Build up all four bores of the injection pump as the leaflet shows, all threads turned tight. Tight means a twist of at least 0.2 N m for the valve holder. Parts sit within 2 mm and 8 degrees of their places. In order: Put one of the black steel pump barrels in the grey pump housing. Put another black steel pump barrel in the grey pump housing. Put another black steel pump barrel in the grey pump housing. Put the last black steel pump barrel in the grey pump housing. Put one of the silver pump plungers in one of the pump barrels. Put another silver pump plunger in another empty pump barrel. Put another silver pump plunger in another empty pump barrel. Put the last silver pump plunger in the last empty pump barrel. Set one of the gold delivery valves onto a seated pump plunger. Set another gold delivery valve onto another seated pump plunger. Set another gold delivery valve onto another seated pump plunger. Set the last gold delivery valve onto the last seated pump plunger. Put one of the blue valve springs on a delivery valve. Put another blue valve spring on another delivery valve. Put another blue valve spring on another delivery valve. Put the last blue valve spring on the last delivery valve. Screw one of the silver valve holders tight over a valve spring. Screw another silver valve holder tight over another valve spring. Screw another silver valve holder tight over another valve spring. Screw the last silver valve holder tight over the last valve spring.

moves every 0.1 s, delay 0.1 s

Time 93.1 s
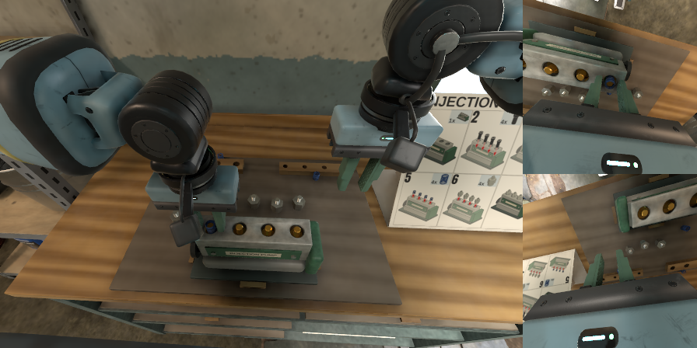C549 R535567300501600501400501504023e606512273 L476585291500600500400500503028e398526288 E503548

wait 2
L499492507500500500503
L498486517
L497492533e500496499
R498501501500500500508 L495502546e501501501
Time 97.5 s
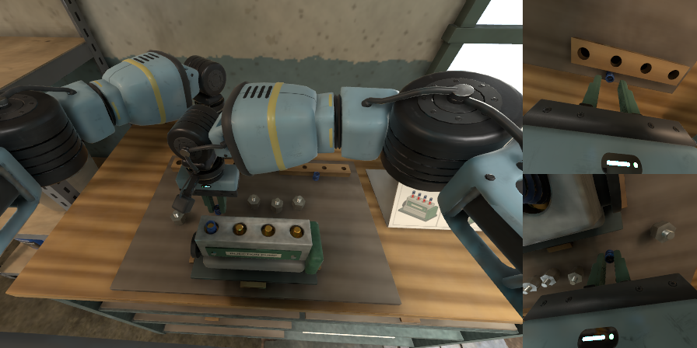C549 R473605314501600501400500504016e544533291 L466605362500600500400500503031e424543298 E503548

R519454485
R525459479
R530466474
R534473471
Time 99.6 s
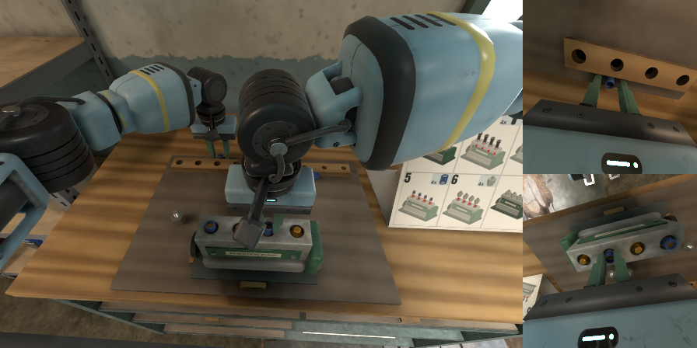C549 R501585291500600501400500504016e577516287 L466611362500600500400500503031e425546298 E503548

hold
L500500500
R500500500500500500512 L500500500500500500469
hold
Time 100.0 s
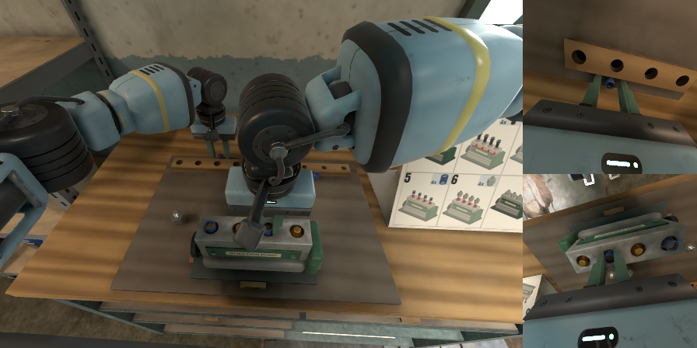C549 R501585291500600501400500504016e577516287 L466611362500600500400500503031e424546298 E503548

hold
hold
hold
hold
R503489504500500500503 L500486500
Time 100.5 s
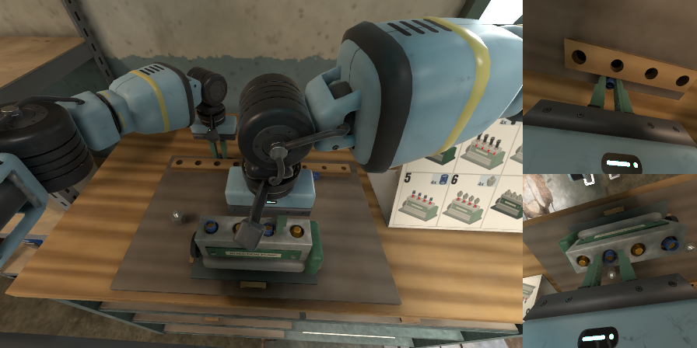C549 R501585291500600501400500504028e577516287 L466611362500600500400500503016e424546298 E503548

R506479510 L501471498e496482500
R515483523 L502458494e493473499
R523495535 L503454487e489474498
R527504542 L506455480e485475496
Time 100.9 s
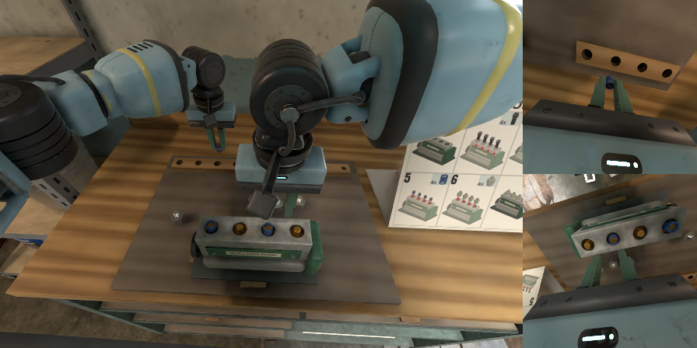C549 R506579298500600501400500504031e580514286 L467598360500600500400500503016e423540298 E503548

R528508542 L508459473
R527511541 L510463467
R526513540 L511468462
R526516541e506512501 L512474458
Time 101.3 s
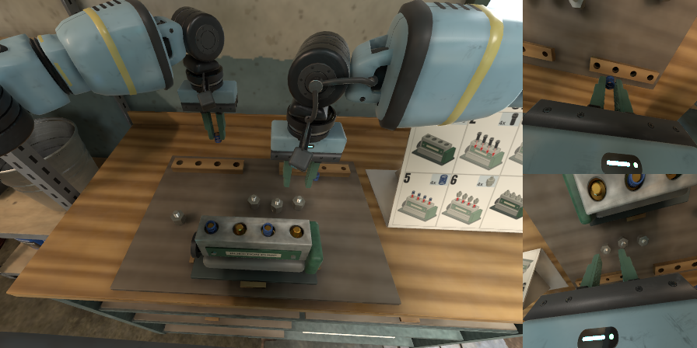C549 R518583316500600500400500504031e587520286 L471581348500600500400500503016e415530295 E503548

R526518540e502510502 L513479456
R525520539e502514503 L514484454e490486494
R524522538 L514487452e492486494
R523526535 L515491451
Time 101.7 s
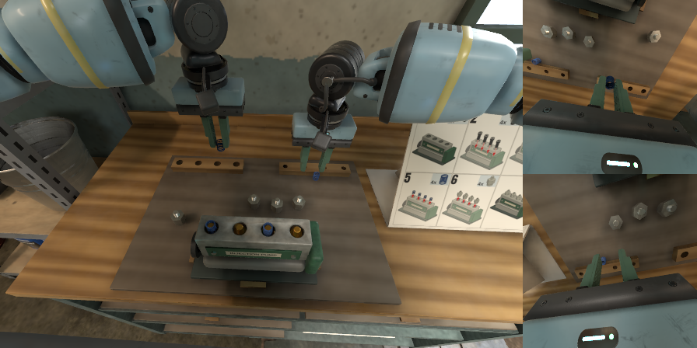C549 R529591333501600500400501504031e589525286 L477572329500600500400500503016e409524292 E503548

R520530530 L514497451
R513528521 L515499450
R506525510 L515504451e502493499
R502514503 L514509452
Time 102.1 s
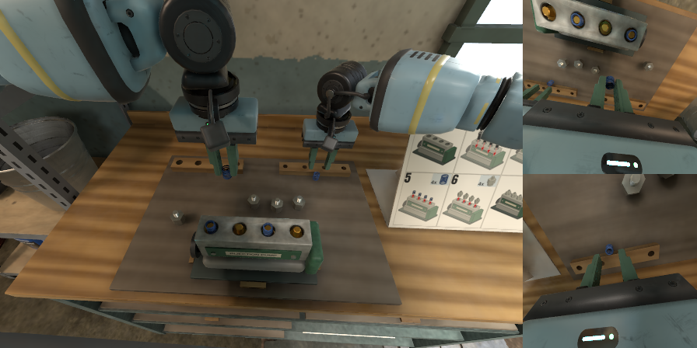C549 R536603344501600500400501504031e587534288 L483570307499600500400499503016e407520290 E503548

L513514456
R500501500 L509518469
L505518484
L502512494
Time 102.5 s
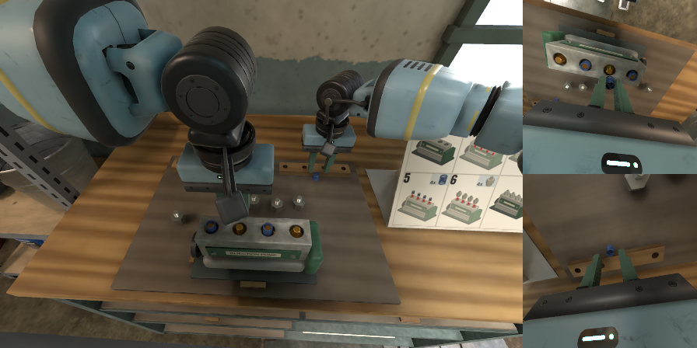C549 R537606345501600500400501504031e587536289 L488577292499600500400499503016e410520292 E503548

hold
hold
hold
R500507501 L500504500
R500514501 L500508499
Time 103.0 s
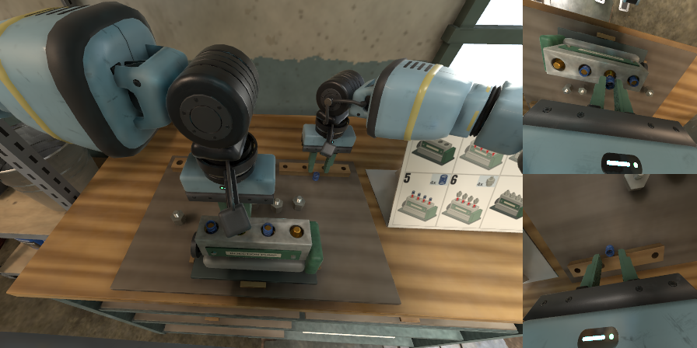C549 R537606345501600500400501504031e587536289 L488579291500600500400500503016e411522292 E503548

R500516500 L500511499
R500511500 L500511500
R499506500 L500510500
L500508500
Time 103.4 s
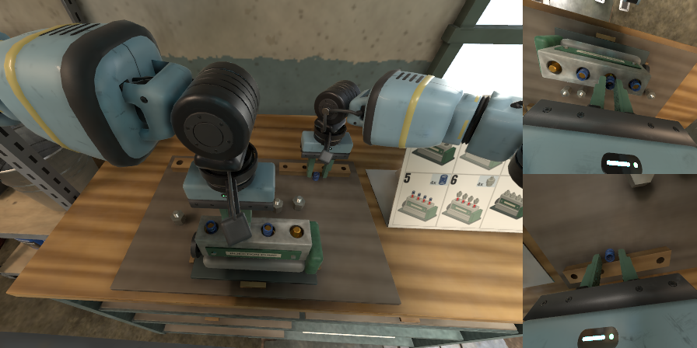C549 R537611345501600500400501504031e586539289 L488583290500600500400500503016e411524293 E503548

L500505500
hold
hold
hold
R500500500500500500469 L500500500500500500512
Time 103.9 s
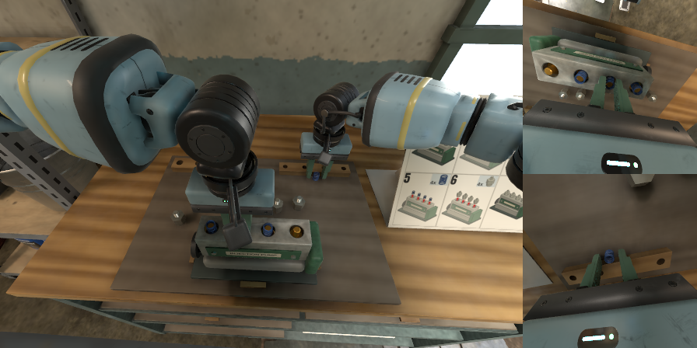C549 R537612345501600500400501504031e586539289 L488586291500600500400500503016e411525293 E503548

hold
hold
hold
hold
